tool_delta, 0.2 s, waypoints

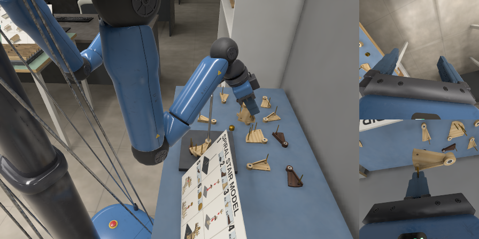R 227 470 616, 50 86 -2, 3 0 100, 3. L -298 591 1132, 0 100 0, -81 0 59, 94. Base. Camera 1544, -1 64 77, 100 2 0

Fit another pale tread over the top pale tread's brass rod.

R517529467485501475497 L500500500 B500500500
